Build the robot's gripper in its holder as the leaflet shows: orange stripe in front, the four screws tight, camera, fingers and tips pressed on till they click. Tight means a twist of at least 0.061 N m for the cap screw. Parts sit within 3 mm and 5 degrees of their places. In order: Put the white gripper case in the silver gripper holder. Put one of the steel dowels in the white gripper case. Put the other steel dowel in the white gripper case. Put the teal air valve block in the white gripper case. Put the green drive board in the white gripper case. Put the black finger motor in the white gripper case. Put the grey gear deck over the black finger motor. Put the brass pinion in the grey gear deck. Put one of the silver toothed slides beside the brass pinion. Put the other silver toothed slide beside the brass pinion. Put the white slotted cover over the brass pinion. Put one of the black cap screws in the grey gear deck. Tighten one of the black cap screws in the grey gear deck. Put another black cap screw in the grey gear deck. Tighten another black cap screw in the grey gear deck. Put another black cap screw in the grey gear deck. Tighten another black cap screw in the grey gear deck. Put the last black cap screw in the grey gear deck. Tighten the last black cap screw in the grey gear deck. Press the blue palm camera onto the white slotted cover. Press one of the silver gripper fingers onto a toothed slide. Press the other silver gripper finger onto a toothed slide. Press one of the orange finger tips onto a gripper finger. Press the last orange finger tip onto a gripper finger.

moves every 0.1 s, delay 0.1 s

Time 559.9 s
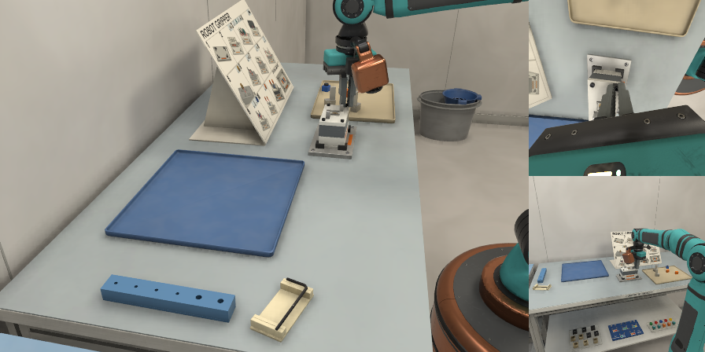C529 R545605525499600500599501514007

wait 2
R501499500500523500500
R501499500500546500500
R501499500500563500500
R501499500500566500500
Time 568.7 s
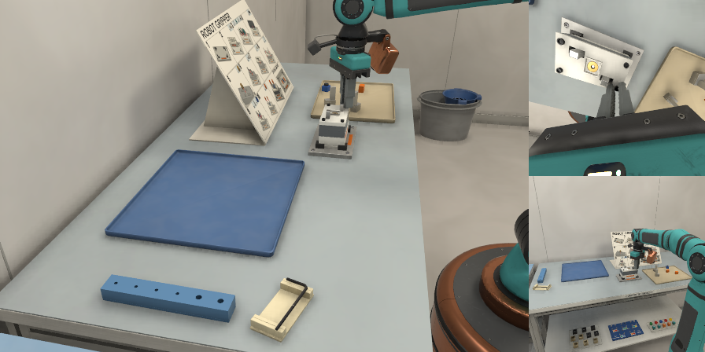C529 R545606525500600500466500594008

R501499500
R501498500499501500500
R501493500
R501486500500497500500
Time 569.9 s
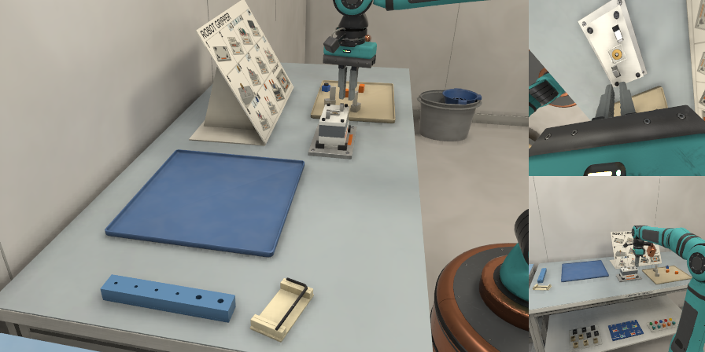C529 R545601525500600499405500531011

R501499500501433500500
R501499500500433500500
R501499499500433501500
R501499499500433501500
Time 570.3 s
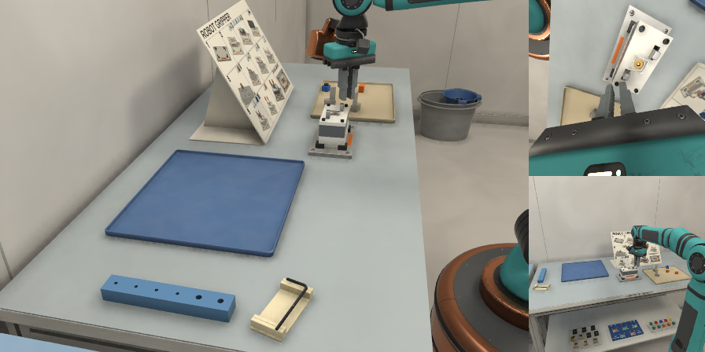C529 R545601525500600500408500461011

R501499500500434501500
R501499500500434500500
R501499500500434500500
R501499500500433500500
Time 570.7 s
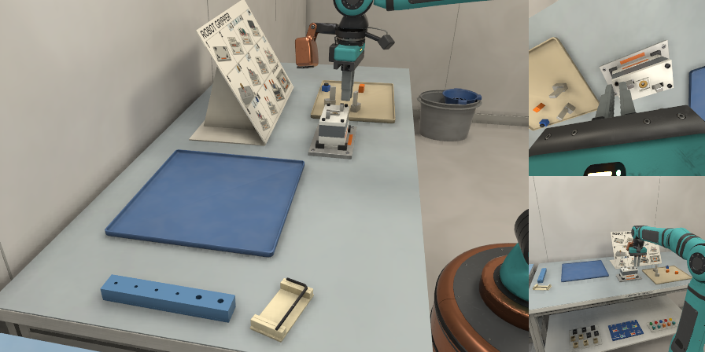C529 R545601525500600500474500403011

R502499500500433500500
R502499500500433500500
R501499500500433500500
R501498500500433500500
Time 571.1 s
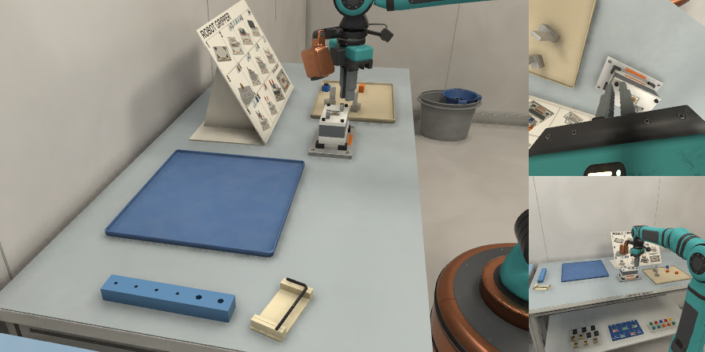C529 R545601525500600500553500415011

R501498500500433500500
R501499500500434500500
R501499500500435500500
R501503500500452500500
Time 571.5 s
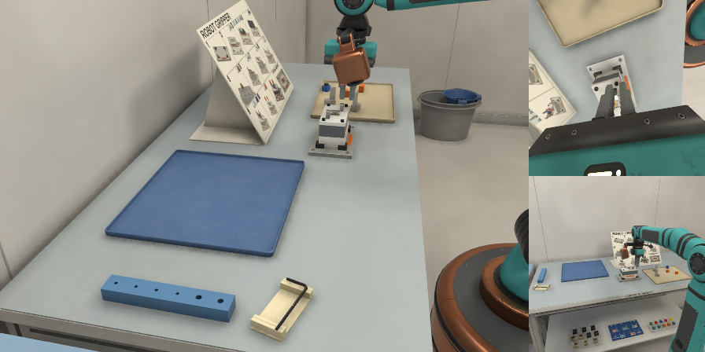C529 R545601525499600500598501481011

R501508500500473500500
R501512500
R501512500
R501508500
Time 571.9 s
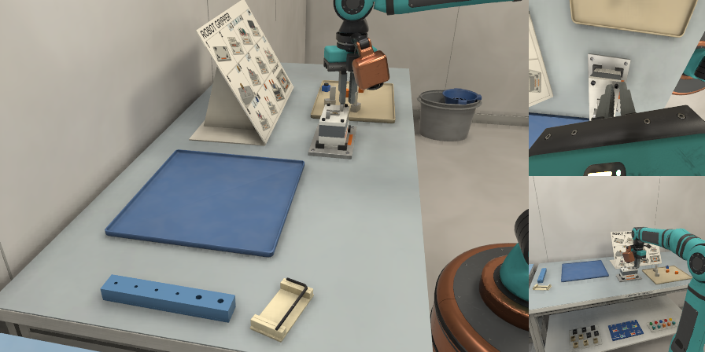C529 R545604525499600500599501514011

R501503499500501500489
hold
hold
hold
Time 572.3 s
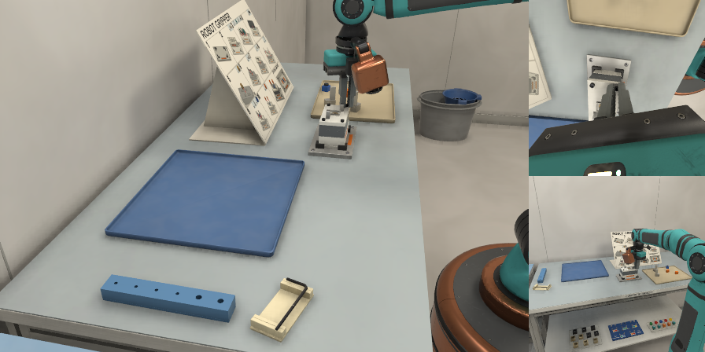C529 R545606525500600500599501513007

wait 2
R501499500500523500500
R501499500500545500500
R501499500500563500500
R501499500500566500500
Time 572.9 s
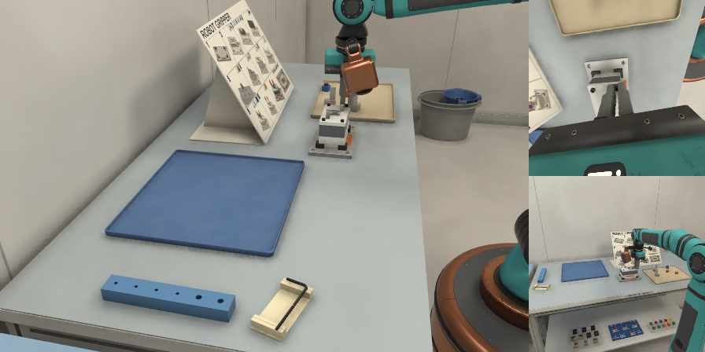C529 R545606525500600500598500481007

R501499500500566500500
R501499500500566500500
R501499499500567501500
R501499499500567501500
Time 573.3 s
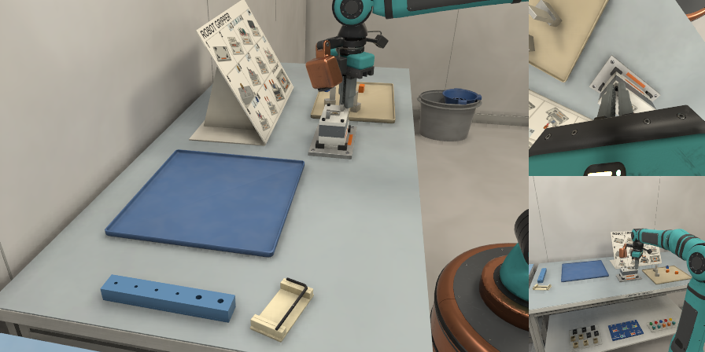C529 R545606525500600500554500416007

R501499499500567501500
R501499500500566500500
R501499500500567500500
R501499500500567500500
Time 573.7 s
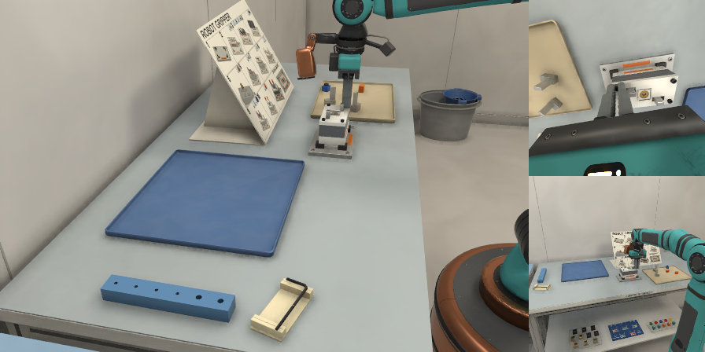C529 R545606525500600500476500403007

R501499499500567500500
R501499499500566500500
R501499499500566500500
R501499499500567500500
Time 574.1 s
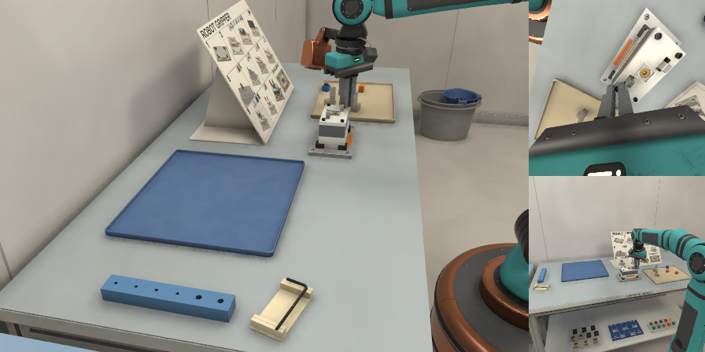C529 R545606525500600500413500451007

R501499499500567500500
R501499499500567500500
R501499499500567500500
R501499499500567500500
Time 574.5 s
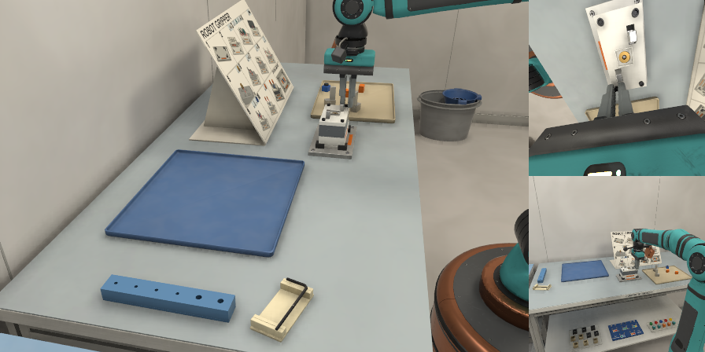C529 R545606525500600500405500531007

R501499499500566500500
R501499499500566500500
R501499499499564500514
R501499499499547500505
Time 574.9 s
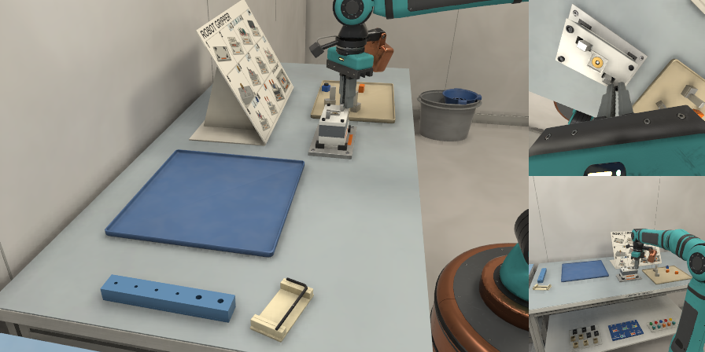C529 R545606525500600500457500590007

R501498500
R501493500500507500500
R501487500500498500500
R501485500500479500500
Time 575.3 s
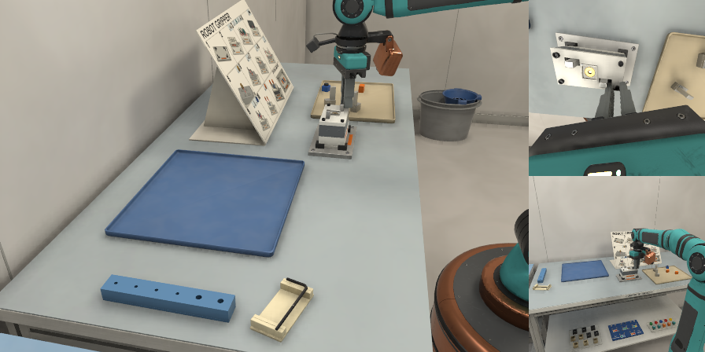C529 R545605525500600500487500599012

R501487500500457500500
R500493500500440500500
R501496500500434500500
R501498500500433501500
